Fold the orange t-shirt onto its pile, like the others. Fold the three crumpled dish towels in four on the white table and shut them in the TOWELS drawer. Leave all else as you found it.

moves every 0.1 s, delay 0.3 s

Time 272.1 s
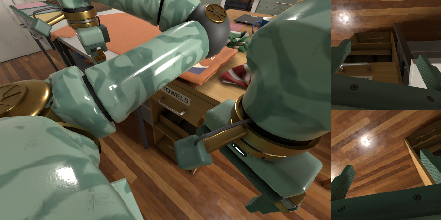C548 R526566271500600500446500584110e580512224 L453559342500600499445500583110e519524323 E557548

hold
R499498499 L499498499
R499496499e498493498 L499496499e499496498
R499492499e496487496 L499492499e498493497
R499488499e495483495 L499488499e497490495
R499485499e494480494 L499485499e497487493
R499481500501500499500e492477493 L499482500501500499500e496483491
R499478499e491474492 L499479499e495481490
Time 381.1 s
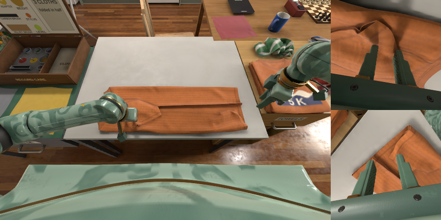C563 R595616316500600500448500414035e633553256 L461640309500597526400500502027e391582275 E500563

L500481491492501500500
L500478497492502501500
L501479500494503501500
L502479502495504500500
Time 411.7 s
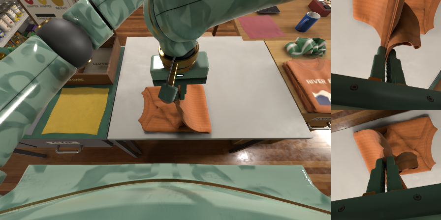C563 R512579302512599500401512502006e575513307 L513579353512599500401512503005e450546312 E500563

R518478499500500496500 L517478499500500496500
R518483499500500496500 L518482499500500497500
R520489499499500496500e512494493 L520489499501500496500
R522494499499500495500 L523494499501500495500
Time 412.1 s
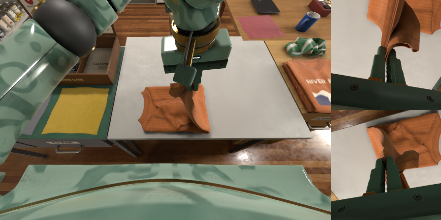C563 R519569302516599500401516502006e580503303 L520569353517599499401517502005e456539312 E500563

R526500500500500494500 L526500499500500494500
R529505500500500492500 L528504499500500493500
R523508499500500493500 L522508500501500494500
R512510499500500495500 L512511500501500495500
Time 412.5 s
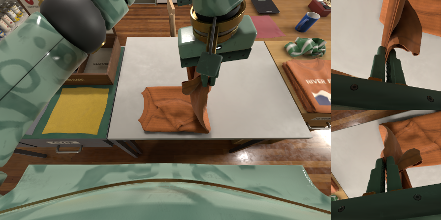C563 R528565301522597500403522502006e586500299 L529565352523597499403523502005e462535310 E500563

R502515500 L503515500
R497520500 L497520500
R494526499e491518512 L493526500
R491528499e488522514 L490529500e490526501
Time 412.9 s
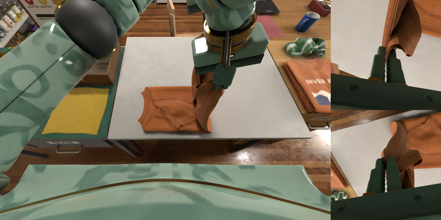C563 R536569301530595499405530502005e589500298 L537569352530595499405530503005e467537308 E500563

R489524500e487520513 L489525500e489522501
R490518500 L490518500e491516501
R494510499 L494509499
hold
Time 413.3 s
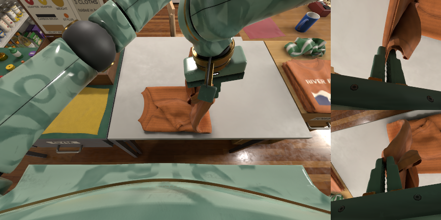C563 R533580301531595499405531502005e586507302 L534580352531595500405531503005e463546309 E500563

hold
hold
hold
hold
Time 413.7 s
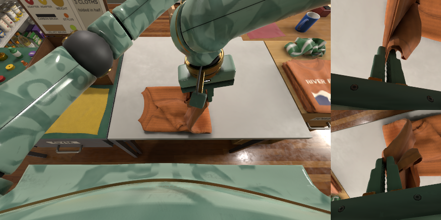C563 R531584301531595499405531502005e583511305 L532584352531595500405531502005e460550309 E500563

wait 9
B500499500
B500495500
B500487500
B500478500
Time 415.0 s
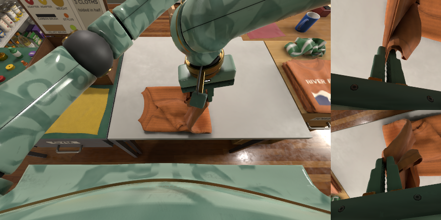C563 R531584301530595499405530502005e583511305 L532584352531595500405531502005e461550309 E500563

B500469500
B500461500
B500455501
B500450501
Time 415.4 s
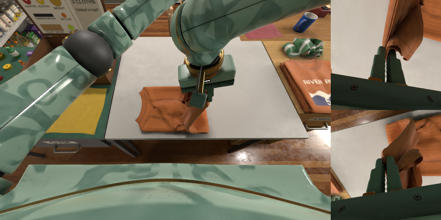C563 R531584301531595499405531502005e584511305 L532584352531595500405531502005e461550309 E500563

B500446500
B500443500
B500442500
B500443501
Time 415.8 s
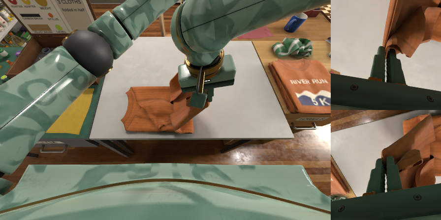C563 R531584301531595499405531502005e583511305 L532584352531595500405531502005e461550309 E500563

B500444501
B500448500
B500453500
B500459500
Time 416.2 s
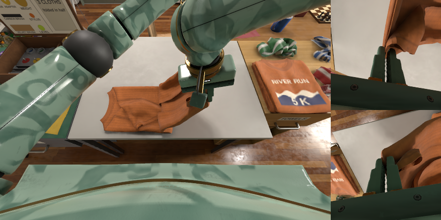C563 R531584301530595499405530502005e583511305 L532584352531595500405531502005e460550309 E500563

B500466500
B500474500
B500483500
hold
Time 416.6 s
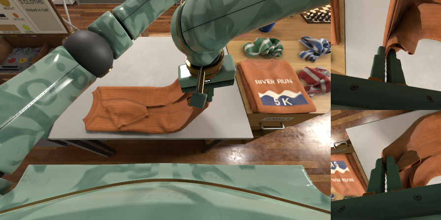C563 R531584301530595500405530502005e583511305 L532584352531595500405531502005e460550309 E500563

hold
hold
hold
hold
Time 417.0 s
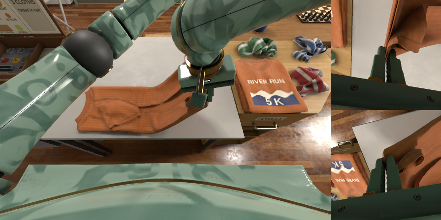C563 R531584301530595500405530502005e582511305 L532584352530595500405530502005e460550309 E500563

hold
hold
hold
hold
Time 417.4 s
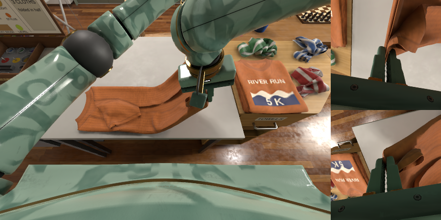C563 R531584301530595499405530502005e583511305 L532584352531595500405531502005e460550309 E500563

hold
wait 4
R498505499 L498505499
R495512500 L495512500500500501500
R492519500500500501500 L492519500
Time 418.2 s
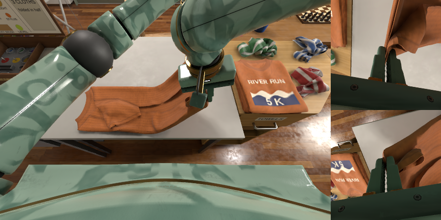C563 R531584301530595499405530502005e583511305 L532584352531595500405531502005e461550309 E500563

R490523500 L490523500500500501500
R490525499500501502500 L490525500500500501500
R490525500 L490525500500500502500
R492520500e494519505 L492520499
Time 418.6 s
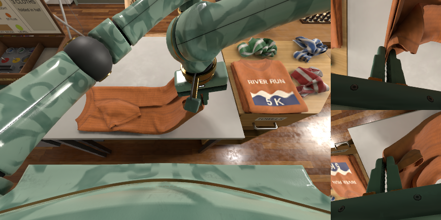C563 R529590301530595499405530502005e581514306 L530590352530595500405530502005e459553309 E500563

R495513499500500501500e497515503 L495513500
R497506499 L497506499
L499502499
hold
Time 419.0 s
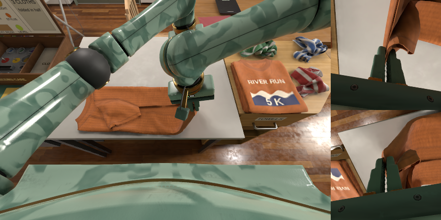C563 R525599302528596499404528503005e577523309 L526599352528596500404528502005e456559308 E500563

hold
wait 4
B500501500
B500506500
B500516500
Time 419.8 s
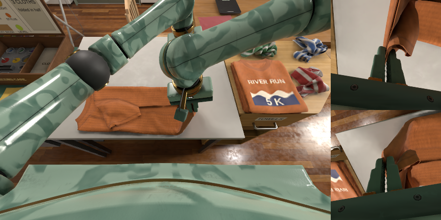C563 R524600301528596499404528503005e577524310 L526600352528596500404528502005e455560307 E500563

B500527500
B500537500
B500546500
B501553500
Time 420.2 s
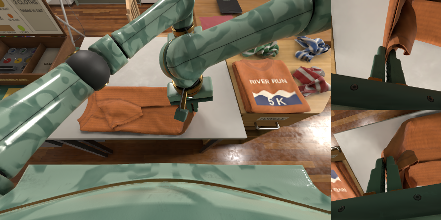C563 R524600301527596499404527503005e577524310 L526600352528596500404528502005e456560307 E500563

B501558500
B500561500
B500562500
B500561500
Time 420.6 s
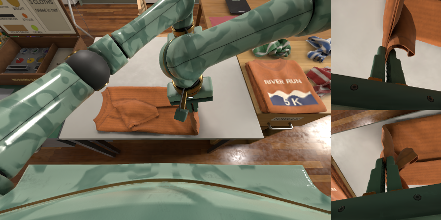C563 R524600301528596499404528503005e580524310 L526600352528596500404528502005e458560307 E500563

B501559500
R500500500 B501553500
B500546500
B500537500
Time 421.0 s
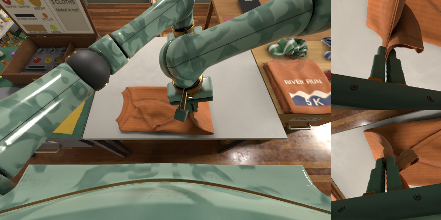C563 R524600301528596499404528503005e580524310 L526600352528596500404528502005e458560308 E500563

B500528500
B500518500
hold
hold
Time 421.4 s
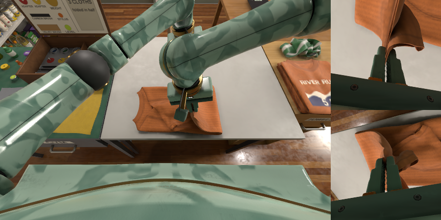C563 R525600302528596499404528503005e579524310 L526600352528596500404528502005e457560308 E500563

hold
hold
hold
hold
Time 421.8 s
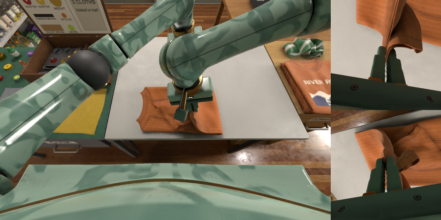C563 R524600301528596499404528503005e577524310 L526600352528596500404528502005e455560308 E500563

hold
hold
hold
hold
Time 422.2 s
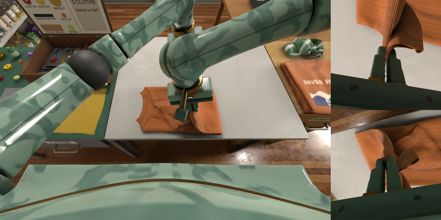C563 R525600301528596499404528503005e577524310 L526600352528596500404528502005e455560307 E500563

hold
hold
R496503499500500499500 L496503499500500499500
R491508499500500498500 L491508499
R485512498500500498500 L485513499500500498500
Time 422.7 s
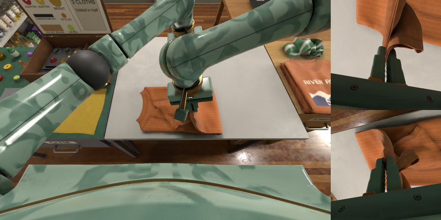C563 R524600301528596499404528503005e577524310 L526600352528596500404528502005e455560307 E500563

R482514498500500497500 L483515498500500497500
R481516498500500497500 L481516498500500496500
R481517498500500497500 L481516499499501496500
R481516499500500497500 L481517499499501497500
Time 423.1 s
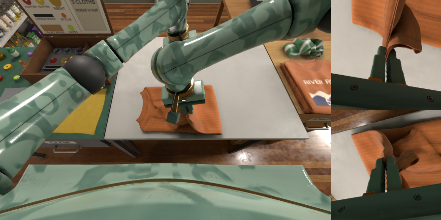C563 R520604301530595499405530503005e572526311 L522604352530595500405530502005e451563307 E500563

R481516499500500497500 L482517499500500497500
R481516499500500497500e475516499 L481516499500500497500
R481516499500500497500 L481516499500500496500
R481516499501500497500 L482517500500500496500
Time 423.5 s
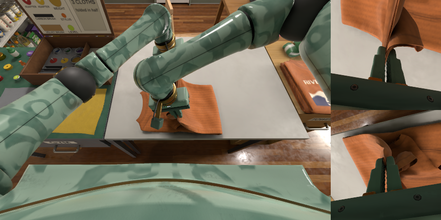C563 R512611301535594499406535503005e560531312 L514611352535594499406535503005e443570305 E500563

R481517499501500497500 L482517500500500496500
R482516500500500497500 L482516500500500497500
R482516500500500497500 L481516500500500497500
R482516500500499497500 L481516500500500496500
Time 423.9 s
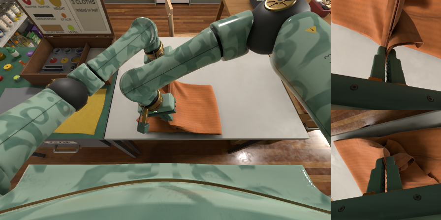C563 R504619301540592499408540503005e548537311 L506619352540591499409540503005e435576301 E500563

R482516499500499497500 L482516499500500496500
R485513499500500497500 L485513499
R490508499 L491508500500500498500
R495504500 L496504500
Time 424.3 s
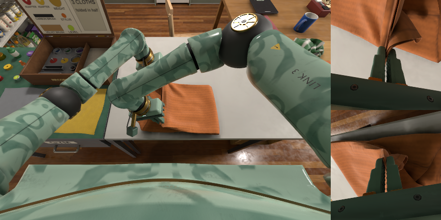C563 R497626301545589499411545502005e537543308 L498626352545589499411545502005e428581298 E500563

R499501500
hold
hold
hold
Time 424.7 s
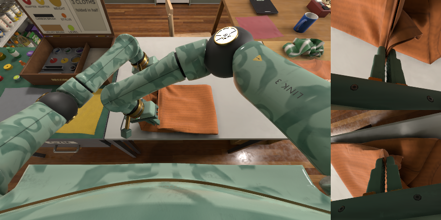C563 R493629302547588499412547503005e531547306 L495629352547588499412547503005e425583295 E500563

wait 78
R496502500500500501500 L496502500500500502500
R492505500500500503500 L492505500500500504500
R488508499500500505500 L487508500500500505500
R485510500501500507500 L485510500500500506500
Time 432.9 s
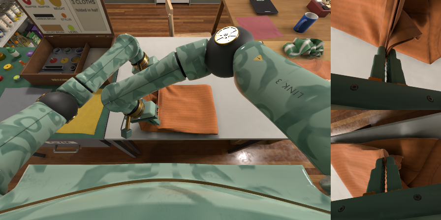C563 R493629302547589499412547503005e531547306 L495629352547588499412547502005e425583295 E500563

R484512500501500507500 L483512500500500507500
R485511500500500507500e501515497 L484511500500500508500
R488509500500500506500 L487508500500500506500
R491506500500500504500 L492505500500500504500
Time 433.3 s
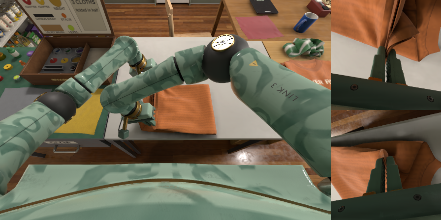C563 R488633302540592499408540503006e530550305 L489633353540592499408540503005e424583295 E500563

L496503500
R498500499500500501500
hold
L500499499
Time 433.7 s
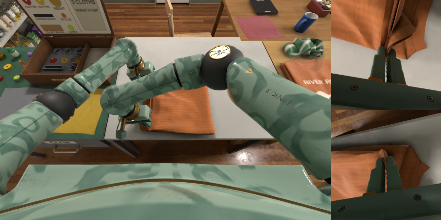C563 R483636302533594499406533503006e530555303 L484636353533594499406533503005e424583295 E500563

hold
hold
hold
hold
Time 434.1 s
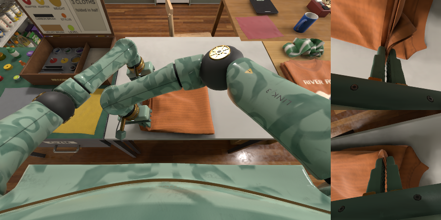C563 R483637302533594499406533503006e530555303 L484637353533594499406533503005e424583295 E500563

hold
hold
hold
hold
hold
R500500500500500500507 L500500500500500500507
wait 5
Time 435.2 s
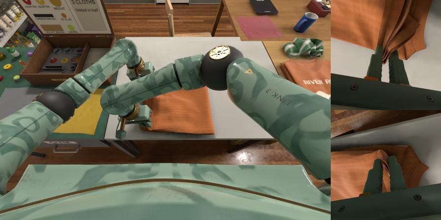C563 R483637302533594499406533503013e530555303 L484637353533594499406533503012e424583295 E500563

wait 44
R500499499500500500510 L500499500500500500510
hold
hold
hold
R498498500501500502508 L498498499501500502508
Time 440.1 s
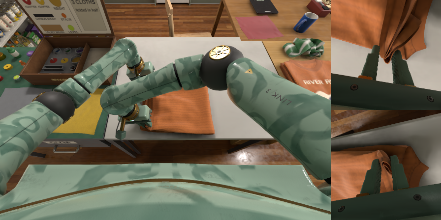C563 R483636302533594499406533503023e530555303 L484637353533594499406533503022e424583295 E500563

R493495500501500505500 L493494500501500505500
R491489500500500508507 L491488500501500508507
R494482500500500511500 L494481500500500511500
R499477500500500512503 L498477500500500513503
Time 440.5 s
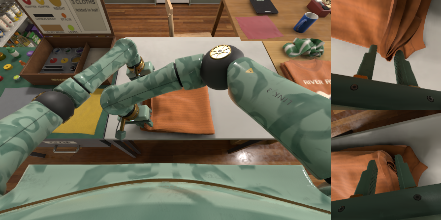C563 R482636302531595499405531503031e531555304 L484636353531595499405531503030e423582295 E500563

R503475500501500512500 L503474500500500513500
R506476500501500510500 L504476499500500510500
R507480500500500507500 L504480499500500506500
R509484500499500504503 L504484499500500503503
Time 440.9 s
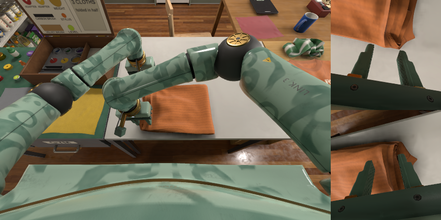C563 R480628302516599500401516503041e537551307 L481628353515599500401515503040e424578299 E500563

R512486501 L505485500500500502500
R515487501500500501500 L506486499500500502500
R518488502500500501500 L505487499500500502500
R521489503500500502503 L505489499500500502503
